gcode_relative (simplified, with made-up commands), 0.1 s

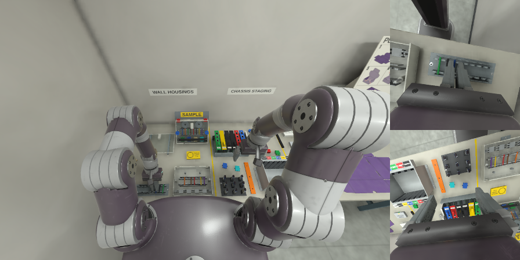R 321 -238 255, 0 0 -100, 0 100 0, 94. L 249 219 46, -43 0 -90, -2 100 1, 10. Base. Head 0 52. Camera 17 0 846, 62 0 -78, 0 -100 0

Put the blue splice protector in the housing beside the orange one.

T2 G91 G1 X0.7 Y-0.1 Z-5.5
